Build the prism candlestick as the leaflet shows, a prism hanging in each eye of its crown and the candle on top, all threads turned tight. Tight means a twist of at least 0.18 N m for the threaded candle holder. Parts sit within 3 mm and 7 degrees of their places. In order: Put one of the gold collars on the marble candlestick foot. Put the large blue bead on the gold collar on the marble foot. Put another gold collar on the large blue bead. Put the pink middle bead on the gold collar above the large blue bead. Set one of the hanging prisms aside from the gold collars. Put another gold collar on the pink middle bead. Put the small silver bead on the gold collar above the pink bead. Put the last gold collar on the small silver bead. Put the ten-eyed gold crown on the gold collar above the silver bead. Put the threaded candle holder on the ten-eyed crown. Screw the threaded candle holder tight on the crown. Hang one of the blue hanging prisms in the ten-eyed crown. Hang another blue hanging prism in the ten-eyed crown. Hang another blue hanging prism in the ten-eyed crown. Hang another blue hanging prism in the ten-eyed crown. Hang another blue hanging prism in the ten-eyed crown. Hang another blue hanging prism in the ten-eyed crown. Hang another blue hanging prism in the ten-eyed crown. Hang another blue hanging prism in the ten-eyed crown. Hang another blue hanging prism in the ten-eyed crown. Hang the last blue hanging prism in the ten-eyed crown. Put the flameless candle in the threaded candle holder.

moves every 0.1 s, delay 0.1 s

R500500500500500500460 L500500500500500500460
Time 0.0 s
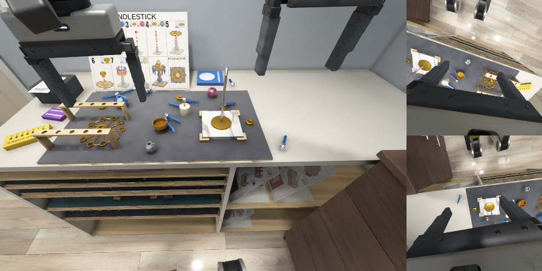C547 R538530314500600500401500487110e601488281 L460542311500600500401500488110e399498274 E493546

R501501503499508503460 L497500501500492497460
R502502507497520507460 L492499504499480493460
R502503510496527510480 L488498506498473490476
R503503511496529510500e511507494 L487498506499471489500
R503503512496530510500e511506493 L488498506499470489500
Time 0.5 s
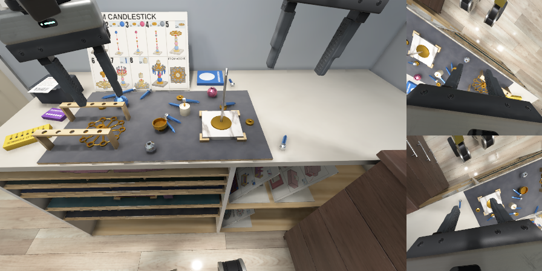C547 R539531317488599497402489519070e604490280 L456541313511599500410510458050e394500271 E493546

R503502512496530510500e511508493 L488497507499470489500
R503503512496529510500e512510493 L488497508499471489500
R503502512496529510500e512509492 L487497507499471489500
R503502512496529510500e512509491 L487497507499471489500
R504502513497529510500e512509490 L487497508498471489500
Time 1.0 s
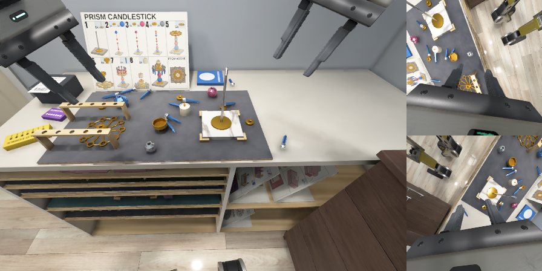C547 R541532324469595502432476570050e610495276 L449540317530595510451524416050e385505261 E493546

R504503514496529510500e511509491 L486497508498471489500
R504502514496529511500e510509491 L486497508499471489500
R504502513496529510500 L486497508499471489500
R505502513496529510500 L486497508499471489500
R505503514496529510500e510513494 L485498509499471490500e493504483
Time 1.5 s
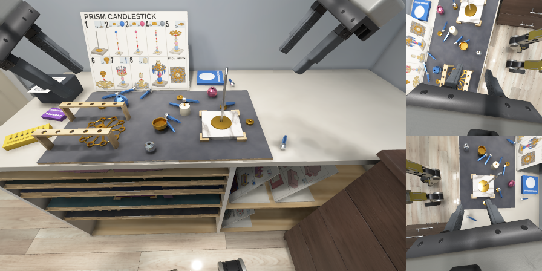C547 R543533331456588517485474596050e616499271 L442538321539588528510526404050e379509251 E493546

R505502514496529510500e508513495 L485498509499471489500e494503484
R505502514496529510500e507509494 L485497509499470489500
R506502514496530510500 L484497508498470489500
R506502514496530510500 L484497508498471489500
R507502514496529510500e504507497 L483497508499471489500
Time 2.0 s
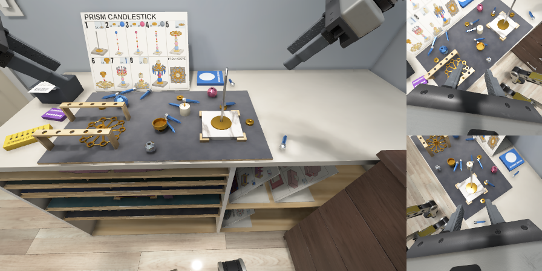C547 R546535339454581537544485589050e620505268 L433537326535581547565515425050e375512243 E493546

R507503514496529510500 L483497508499471489500
R507503514496530510500 L483498507499471489500
R505502510497522508500 L488499505499478492500
L495499502
R501500501500502501500
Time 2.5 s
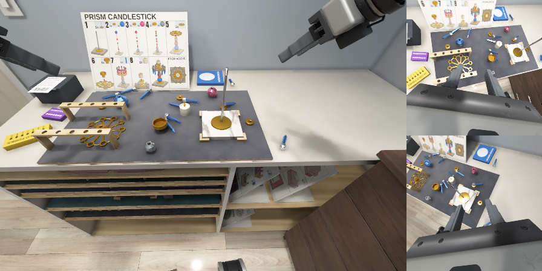C547 R549536346462577552581500559050e621507267 L425536330524576560593500463050e374514239 E493546

hold
hold
B500500505
B500500518
L499500500500499500500 B500500534
B500500549
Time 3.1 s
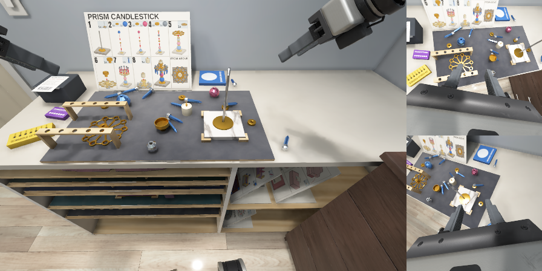C547 R550536346462576552581500559050e620507269 L425536330524576560593500463050e374514237 E492546

R499500500 B500500559
R499500500 L499500499 B500500564
R499500500 B500500563
B500500557
B500500547
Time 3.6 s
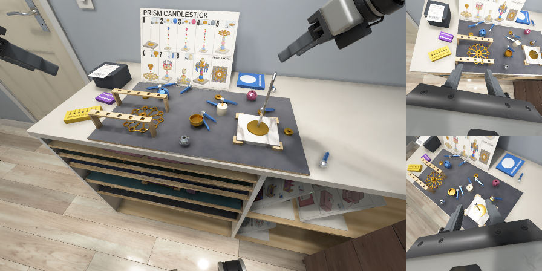C547 R549536346462577552581500559050e621507267 L425536330523576560593500464050e374514238 E493546

B500500533
R501500500 L501500501 B500500516
R502500499 L502500501 B506500503
B520500499
B535500499
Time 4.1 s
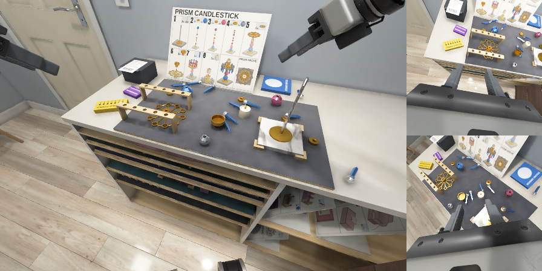C547 R550536346462576552581500559050e621507268 L425535330523576560593500464050e374514239 E493546

B544500500
B544500500
R500500500 L500500500 B536500500
B522500500
B507500497
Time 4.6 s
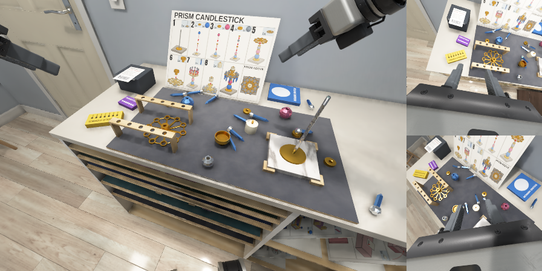C547 R550536345462577552581500559050e621507267 L425536330523577560593500464050e374514238 E493546

B499500487
B497500472
R501500500 L501500501 B499500458
R502500500 L501500501500501500500 B500500446
L501500501 B500500437
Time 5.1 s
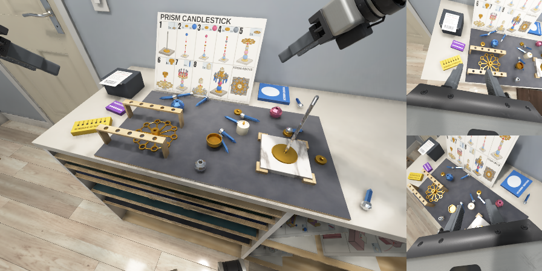C547 R550536345462576552581500559050e621507267 L425536330523576560593500464050e374514239 E493546

B500500432
B501500431
L500500500 B501500434
B500500440
B500500449
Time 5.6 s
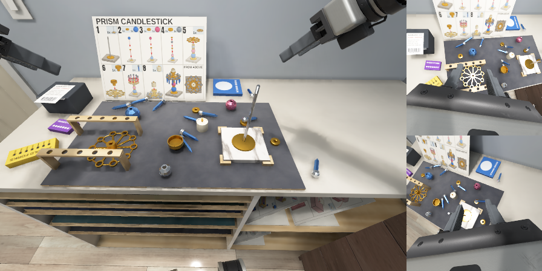C547 R550536345462576552581500559050e621507267 L426536330524576560593500463050e374514239 E493546

B500500461
L499500500 B500500475
R499500500 L499500499
R498500500 L498500499
hold
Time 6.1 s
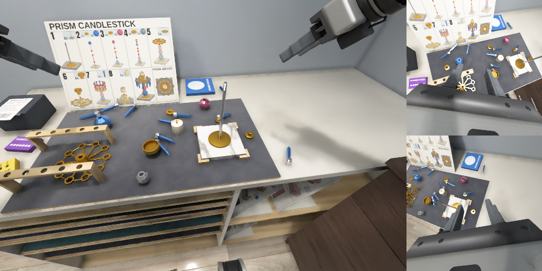C547 R550536345462576552581500559050e621507267 L425536330524576560593500463050e374514239 E492546

hold
hold
E502500
E515497
E533492
E545489
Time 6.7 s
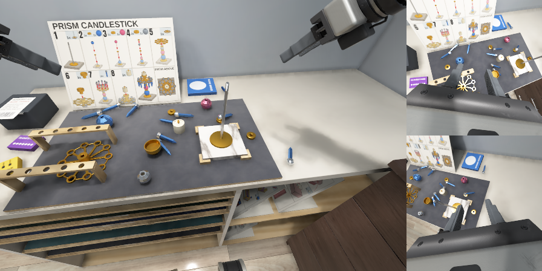C547 R551536345463576553582500557050e622507265 L427536331525576560592500462050e374514241 E493546

E538491
hold
hold
hold
hold
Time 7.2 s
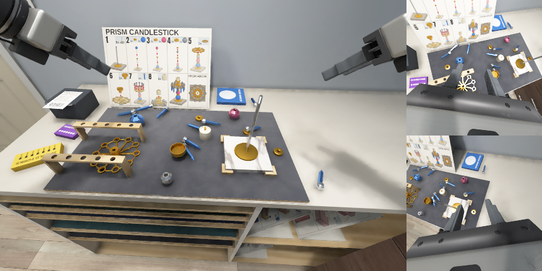C544 R570537334472576558590500543050e626508244 L445537342535576555585500447050e378515262 E503544

hold
hold
R495522500502494502491
R489545501505489503500
R488554501505487504500
R488552500505487504500
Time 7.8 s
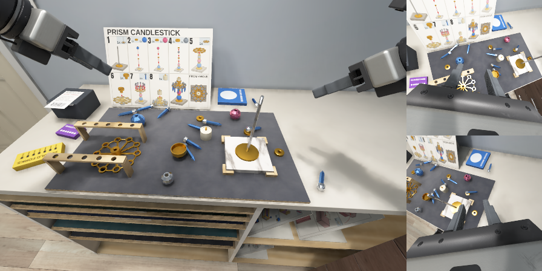C544 R567549334464573558585501552041e628513243 L445537342535576554584500446050e378515262 E503544

R488552499506487504500e504524500
R488552499506487504500
R489552500505487504500
R490550500505488504500
R493547499504492502500
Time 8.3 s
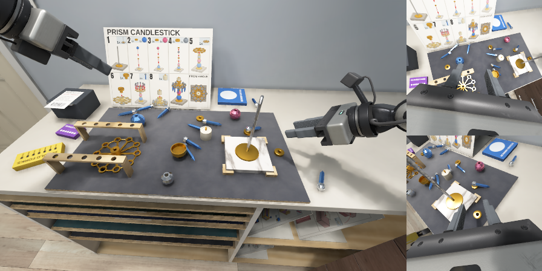C544 R561575334446565554571501570041e629524245 L445536342535576554584500446050e378515262 E503544

R497540499502496501500
R499523500
hold
hold
hold
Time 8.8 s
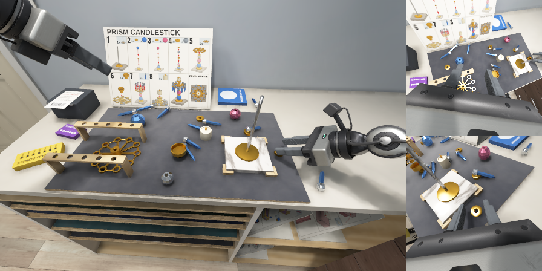C544 R559592334440561552566500575041e628529250 L445536342535576554584500446050e378515262 E503544

R500507500
R499514501
R499514501
R499509500
R500505500
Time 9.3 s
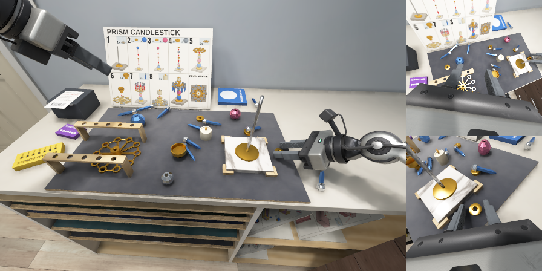C544 R559597334440561552566500575041e627531252 L445537342535576554584500446050e378515262 E503544

hold
hold
R500500500500500500479
hold
hold
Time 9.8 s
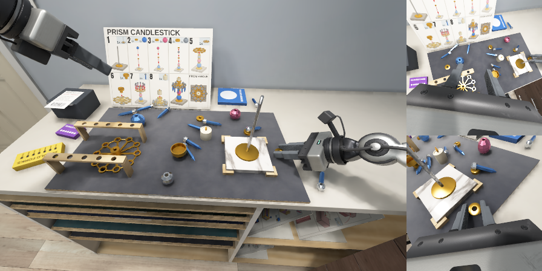C544 R559598334440561552566500575028e627531252 L445537342535576554584500446050e378515262 E503544

hold
hold
R500500500500500500490
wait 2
R499482500
R497463500500499500500
R491452499500495500500
R483448499500491500500e499484500
R479446498500489500500
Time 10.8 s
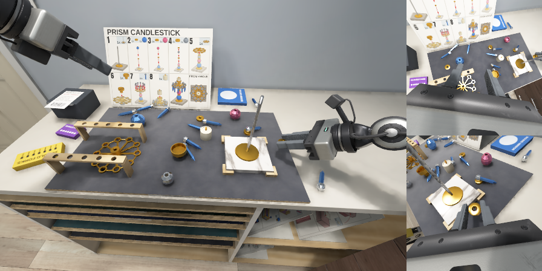C544 R558587334440561551564500576028e628527249 L445536342535576554584500446050e378515262 E503544

R478445498500488500500
R479446498500488500500
R479447498500489500500
R476449497500489500500
R474456497500489500500e488481519
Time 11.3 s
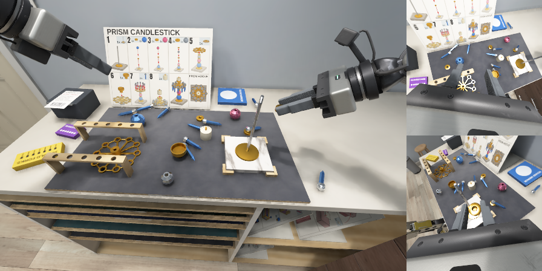C544 R547557333431562537547500588028e626519254 L445536342535576554584500446050e378515262 E503544

R474479498500491501500e489486517
R476501499500494501500
R486507500
hold
R500501499
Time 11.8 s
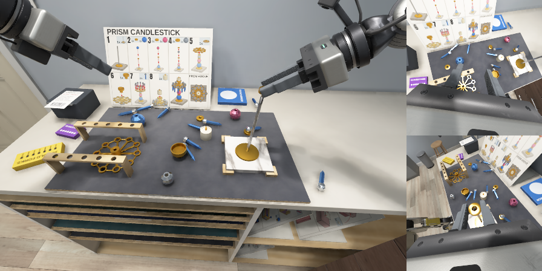C544 R533544332425561525532500595028e621513262 L445537342535576554584500446050e378515262 E503544

hold
hold
R500502500
R499504500
R499506500
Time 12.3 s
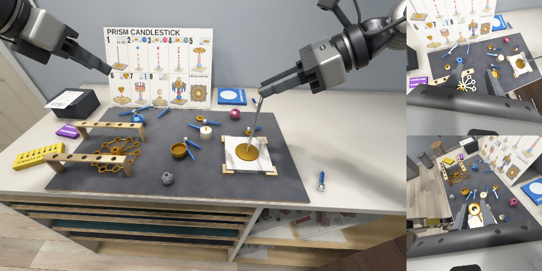C544 R533544332425561526532500595028e621513262 L445536342535576554584500446050e378515262 E503544

R500508500
R500512500
R501519500
R501530500
R501541500
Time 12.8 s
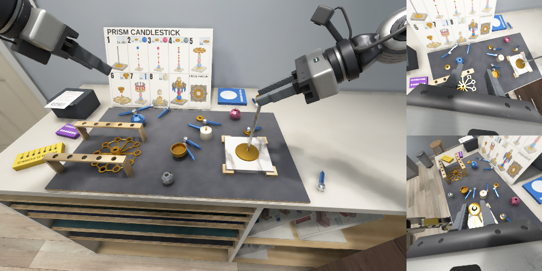C544 R533549332425561526532500595028e621515263 L445536342535576554584500446050e378515262 E503544

R501546500
R501546500
R500546500e499514505
R500545500
R501545500
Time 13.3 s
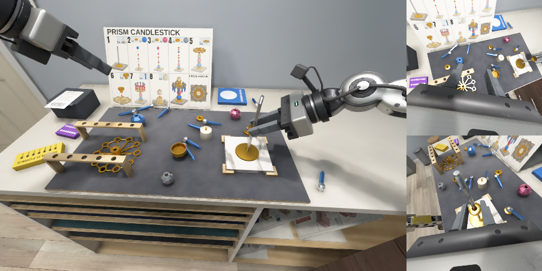C544 R533574332425561526532500595028e621524265 L445536342535576554584500446050e378515262 E503544

R501542500
R500527500
R500511500500500500510
R500502500
hold
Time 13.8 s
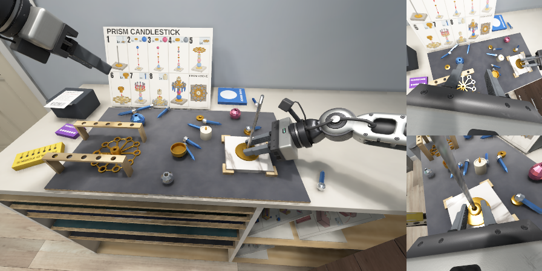C544 R533592332425561525532500595038e619532268 L445536342535576554584500446050e378515262 E503544

hold
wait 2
R512495496 L500519513500514500511
R524488492 L500538525500528499500
R526483492 L500545529501533499500
R524478492499501499500 L500544528501533499500
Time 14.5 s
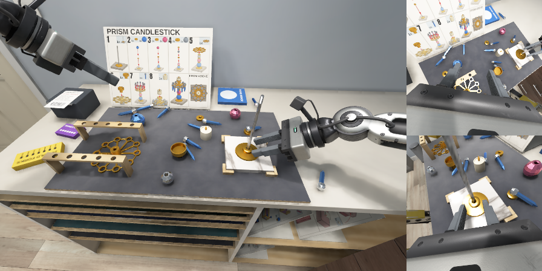C544 R540588330425561526532500595038e622531263 L445547349549576542567499425061e379517265 E503544

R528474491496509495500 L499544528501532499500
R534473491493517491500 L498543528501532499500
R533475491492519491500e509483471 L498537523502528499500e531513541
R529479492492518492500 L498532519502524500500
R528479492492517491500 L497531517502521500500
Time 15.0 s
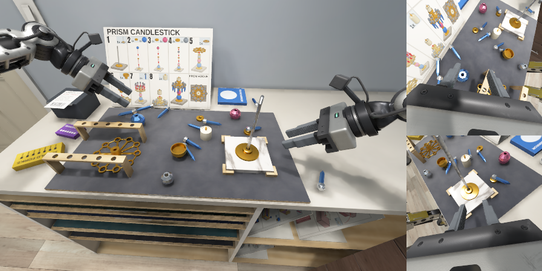C544 R556575325441572535554504584038e628525247 L445570363566575509514499401061e391525286 E503544

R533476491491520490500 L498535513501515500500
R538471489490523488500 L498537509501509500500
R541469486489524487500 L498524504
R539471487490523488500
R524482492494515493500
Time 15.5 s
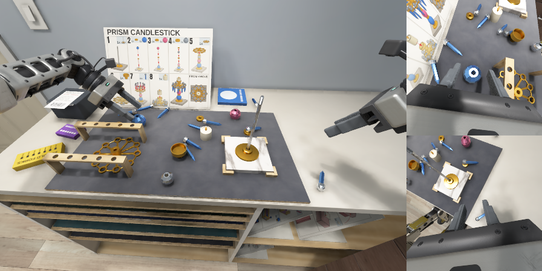C544 R576560318473588539584502554038e630523238 L445586368567574496493500400061e407535298 E503544

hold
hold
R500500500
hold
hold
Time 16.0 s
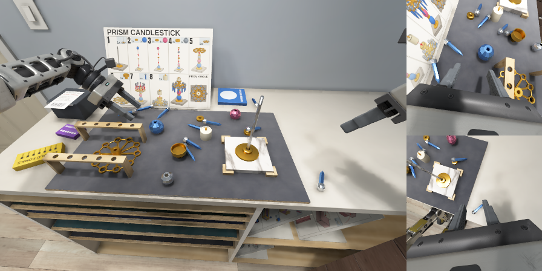C544 R580557317480590538589500547038e630522237 L444585368567574496494500400061e407535298 E503544

L519500491500511500493
L538500482500522500500
L546500479499526500500
L541500480499524500500
L524500488500515500500
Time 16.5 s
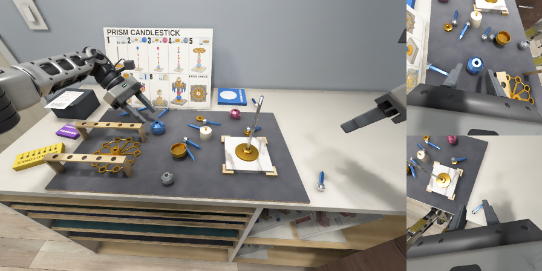C544 R580557317480590538588500547038e630522237 L460585360562574475464500407054e414535302 E503544

hold
hold
hold
L501500500
hold
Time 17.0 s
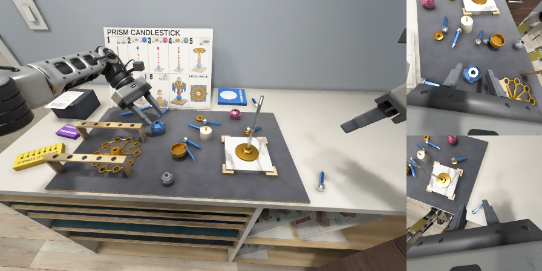C544 R580557317480590538588500547038e630522237 L464585358560574470456500410054e419535304 E503544

hold
hold
L500509500
L499517500
L499520500
L499519500
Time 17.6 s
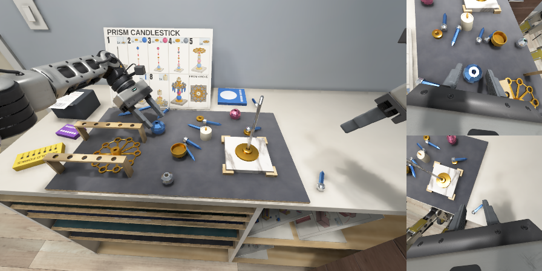C544 R580557317480590538588500547038e630522237 L464589358560574470456500410054e419537304 E503544

L500515500
L500510500
L500505500
hold
L499501500
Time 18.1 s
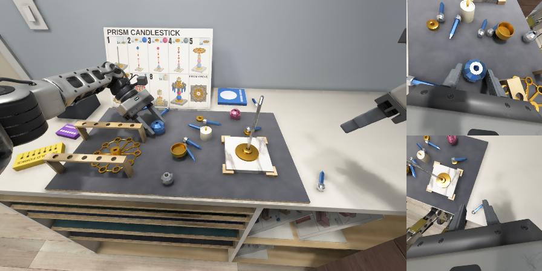C544 R580557317480590538588500547038e630522237 L463596358560574470456500410054e421541304 E503544

L499501500500500500485
L500500500
hold
hold
hold
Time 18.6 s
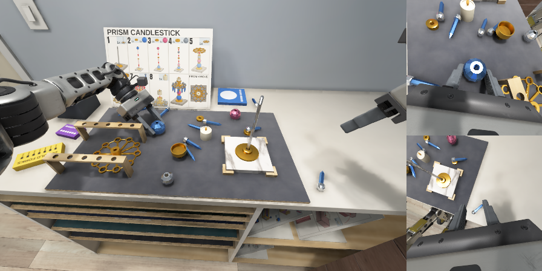C544 R580557317480590538588500547038e630522237 L463596358560574470456500410048e421541304 E503544

hold
L500481500
L500462500
L501454500
L505457498e493476499
L519462493500499500500
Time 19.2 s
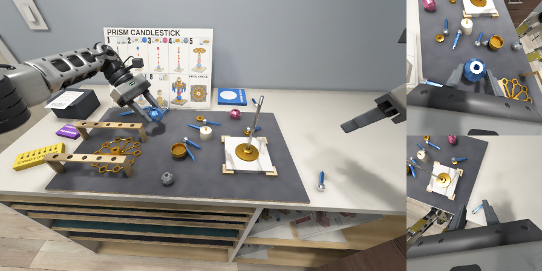C544 R580557317480590538588500547038e630522237 L464581358560574471456500410048e418534304 E503544

L534467486500498500500
L544470481500498500500
L548471480500497499500
L550471479500497499500
L551471479499498499500e510482502
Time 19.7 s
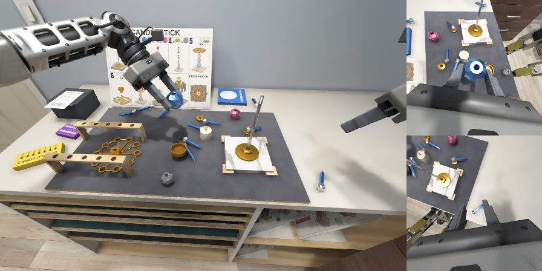C544 R580557317480590538588500547038e630522237 L485563349561575474460500408048e414524302 E503544

L551471480499498500500
L549471480500497500500
L549469481500497499500
L549469482500497499500
L551474482500497500500e530480503
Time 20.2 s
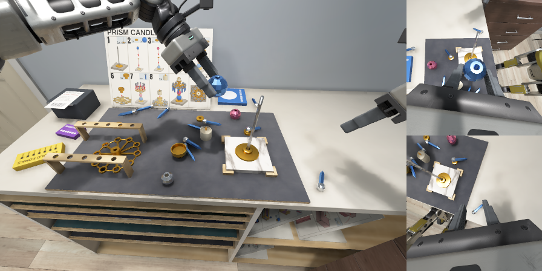C544 R580557317480590538588500547038e630522237 L513547338562574476464500407048e423514304 E503544

L550481483e532483502
L542495488500498499500e527492503
L531507493500498499500
L516508496
hold
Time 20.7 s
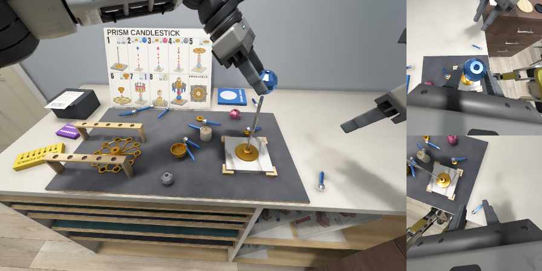C544 R580557317480590538588500547038e630522237 L535543331563574478468500405048e438508305 E503544

hold
hold
L498502501
L497504502
L498506502
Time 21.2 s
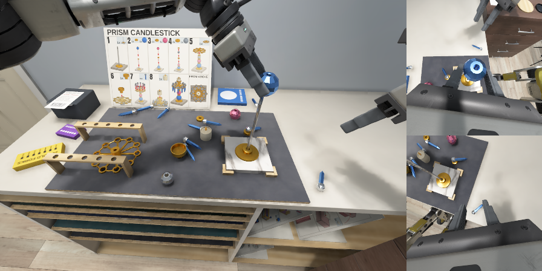C544 R580557317480590538588500547038e630522237 L535543331563574479468500405048e438508306 E503544

L499508501
L500512500
L499518500
L499528501
L500538501
